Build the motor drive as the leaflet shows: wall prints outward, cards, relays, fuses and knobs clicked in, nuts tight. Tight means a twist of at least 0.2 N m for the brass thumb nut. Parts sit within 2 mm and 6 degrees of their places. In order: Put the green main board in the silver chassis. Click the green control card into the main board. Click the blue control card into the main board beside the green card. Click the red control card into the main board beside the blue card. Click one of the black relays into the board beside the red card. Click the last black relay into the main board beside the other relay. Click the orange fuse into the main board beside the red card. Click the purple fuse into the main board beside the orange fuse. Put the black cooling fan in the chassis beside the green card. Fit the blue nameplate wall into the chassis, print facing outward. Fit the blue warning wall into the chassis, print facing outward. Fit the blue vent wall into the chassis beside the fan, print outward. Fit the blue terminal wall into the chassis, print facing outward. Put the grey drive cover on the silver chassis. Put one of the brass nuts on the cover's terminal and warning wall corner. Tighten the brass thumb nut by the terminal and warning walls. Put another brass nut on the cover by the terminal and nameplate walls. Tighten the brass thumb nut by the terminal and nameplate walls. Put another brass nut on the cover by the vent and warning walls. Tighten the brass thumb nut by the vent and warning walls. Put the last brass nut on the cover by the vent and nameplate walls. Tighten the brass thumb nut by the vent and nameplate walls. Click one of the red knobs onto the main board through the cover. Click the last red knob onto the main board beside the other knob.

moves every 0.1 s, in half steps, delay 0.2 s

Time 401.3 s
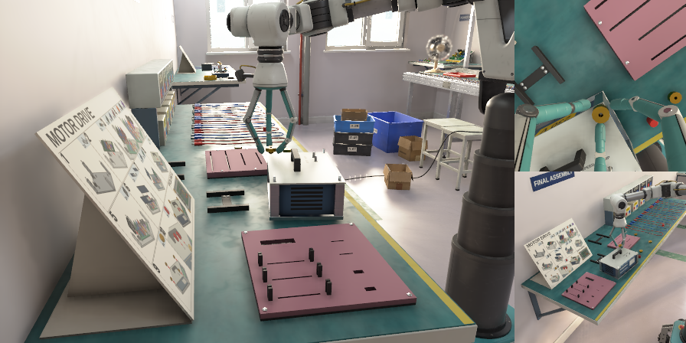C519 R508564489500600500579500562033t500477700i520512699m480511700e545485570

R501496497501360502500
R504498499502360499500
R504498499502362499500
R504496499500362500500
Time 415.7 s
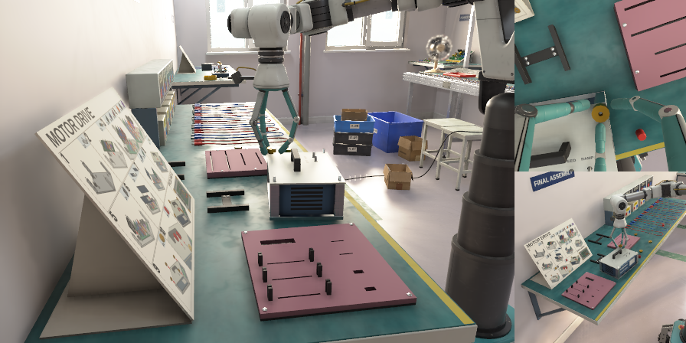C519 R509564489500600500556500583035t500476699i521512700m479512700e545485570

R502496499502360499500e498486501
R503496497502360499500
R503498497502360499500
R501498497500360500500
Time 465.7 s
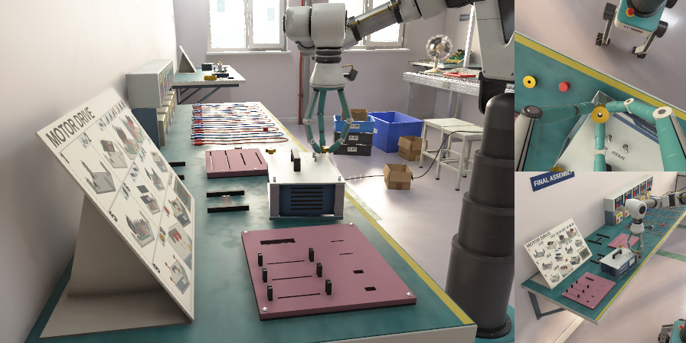C519 R542564489500600500505500400019t500485698i513507698m485508699e554503575

Rt500512496i482495494m517489493
R499496498501486502500t500504499i494498498m506496498
R501496497501444502500t500499500i501500500m499500500
R501498497500398500500t500499500i501501500m499501500
R501498497500366500500t500498500i501501500m499501500
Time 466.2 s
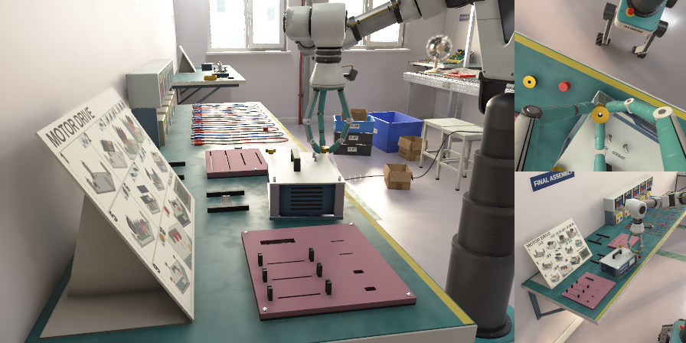C519 R541564489500600500509501400020t500484698i514508699m485508699e554503575

R501498497500354500500t500498500i502501500m499502500e491468510
R501498497500352500500t500498500i503501500m497502500
R502496499500352500500m498501500
R502498499502352499500
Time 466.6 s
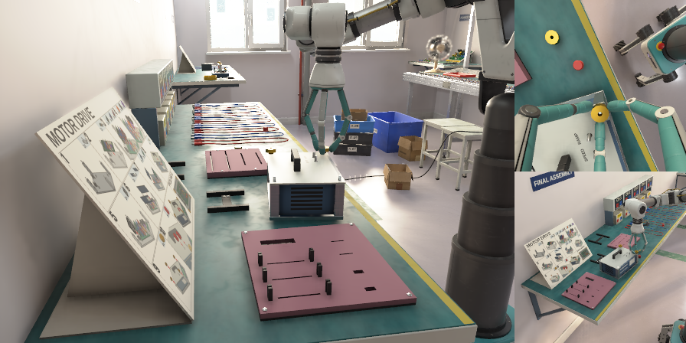C519 R541564489500600500576500435025t500481699i516510699m483510699e552500576

R504498499500350500500t500498500i502501500m499501500
R504498499500350500500
R504498499500350500500t500498501i502501501
R502498499501352502500
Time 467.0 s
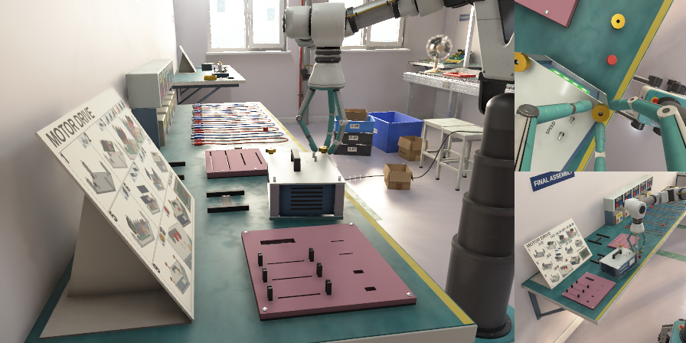C519 R541564489500600500598500517030t500479699i519510699m481511699e551495576

R502498499501352502500t500499500i501501500
R504498499500352500500t500499500m499500501
R504496499502352499500e494474507
R502496499502352499500
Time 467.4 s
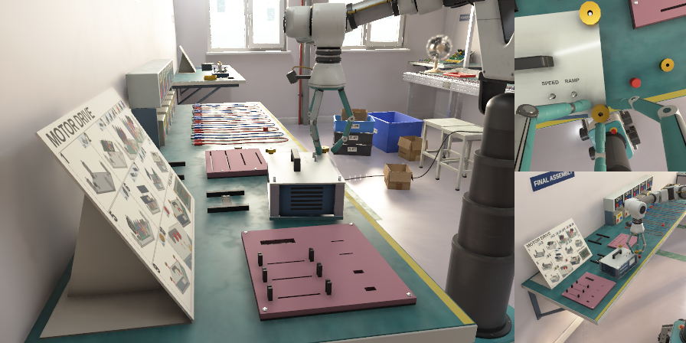C519 R541564489500600500548500587033t500477699i520511699m480511699e550492577

R502498499500350500500
R502498499500350500500
R502498499500350500500
R502498499500352500500
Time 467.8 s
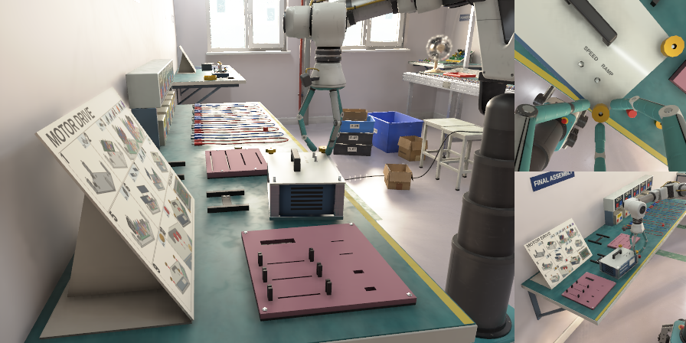C519 R541564489500600500462500593034t500476700i520512699m479511700e548488577

R502498499500352500500
R502498499500352500500
R504498499500350500500
R503498497503350501500e496480501
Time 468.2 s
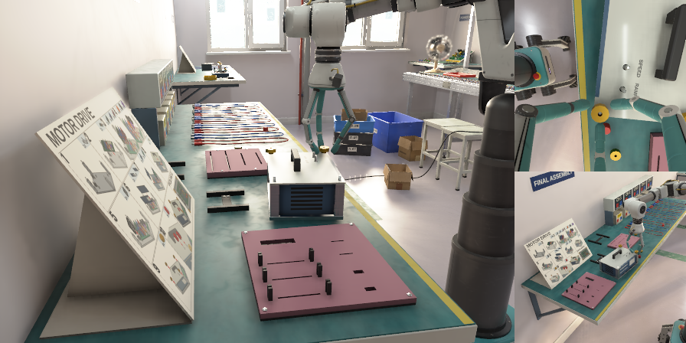C519 R541564489500600500404500529034t500476700i520512699m479511700e548485577

R501498497503350501500
R501496497503352501500
R502498499502360499500
R502496499500400500500
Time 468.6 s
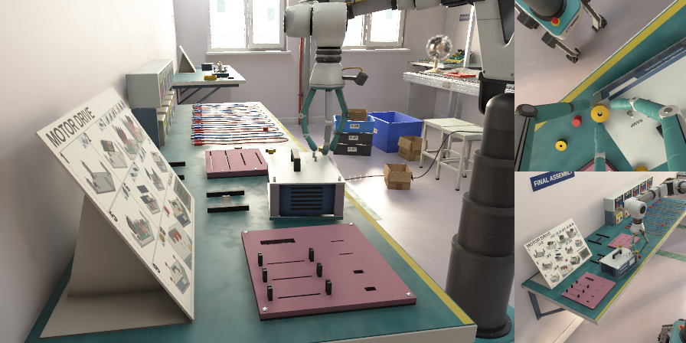C519 R541564489499600500417500444034t500476700i520512699m479511700e547482576

R504498499
hold
hold
hold
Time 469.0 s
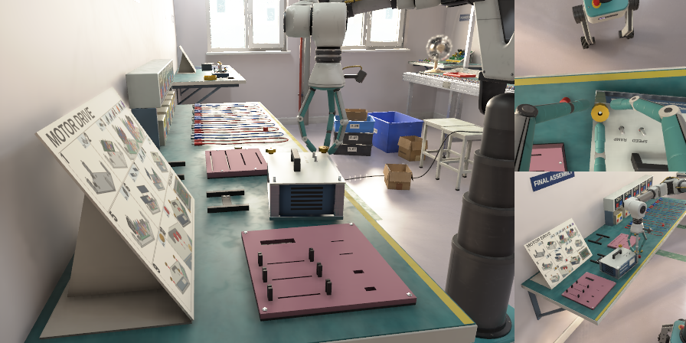C519 R541564489499600500458500409034t500476700i520512699m479511700e547480577

R502498499500502500500t500503500i498499501m503499500
R502498499500508500500t500505500i497498501m505497500
R501498497500518500500t500505500i496498500m505497500
R501498497500534500500t500505500i495497500m505498500
R504498499500570500500t500505499i493496498m506497498
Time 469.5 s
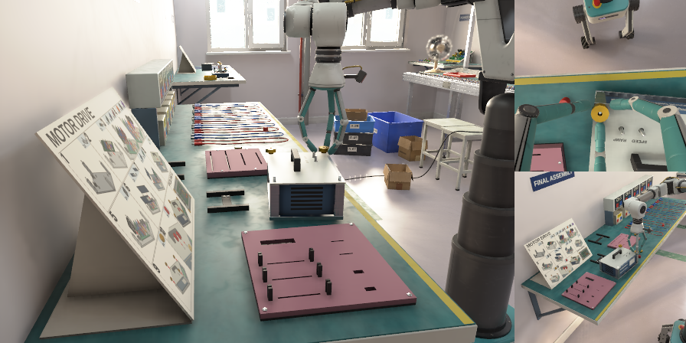C519 R541564489499600500458500409030t500479700i519511700m482510700e547481577

R504498499500606500500t500511496i486492495m514492495
R502498499500632500500t500515494i481490492m518489492e503510503
R502498499500642500500t500509497i486494495m512490495
R502496499500646500500t500509497i486494495m512489494
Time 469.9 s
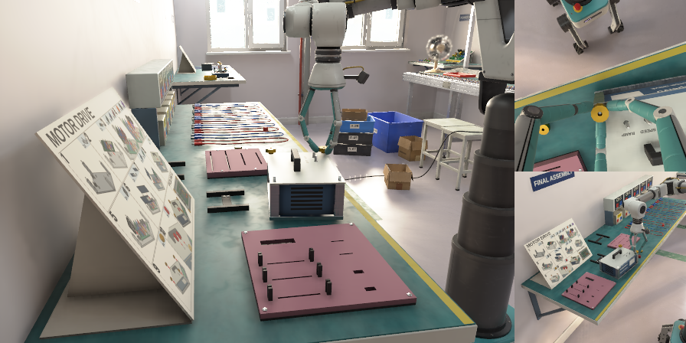C519 R541564489500600500428500430021t500483699i515508699m487509699e547482576

R504496499500646500500t500511497i485493494m513488494
R504496499498646501500i484492494
R504496499498646501500
R504496499500646500500t500511496
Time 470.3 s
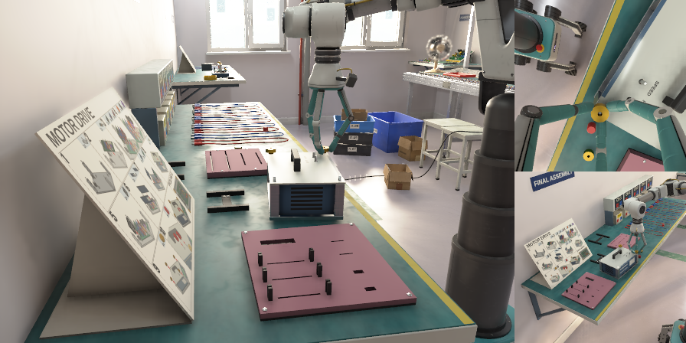C519 R541564489500600501400500508020t500484699i514508699m487509699e547484577

R504496499500646500500e505514502
R503496497500646500500
R504496499501646502500
R504496499501646502500t500512496i483492493m515486493
